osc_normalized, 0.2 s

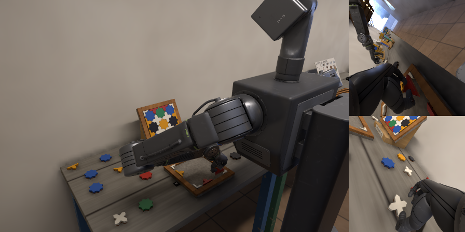R 437 -432 46, 0 1 -100, 90 44 0, 24, tips 14 14 91, 14 64 92, 5 36 62, -8 33 55, -18 33 50. L 285 -34 49, 22 0 -98, 1 100 0, 6, tips 14 -25 90, 15 -51 91, 5 -38 53, -8 -35 47, -18 -35 43. Base. Camera -276 622 695, 73 -55 -41, -60 -80 0

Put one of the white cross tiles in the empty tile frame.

[0.023, 0.014, -0.005, -0.005, 0.007, 0.000, 0.40, 0.000, 0.000, 0.000, 0.000, 0.000, 0.000, 0.000, 0.000, 0.000, 0.000, 0.000, 0.000, 0.000, 0.000, 0.000, 0.024, 0.012, -0.008, -0.004, 0.007, 0.000, 1.00, 0.000, 0.000, 0.000, 0.000, 0.000, 0.000, 0.000, 0.000, 0.000, 0.000, 0.000, 0.000, 0.000, 0.000, 0.000, 0.012, 0.008, 0.000]
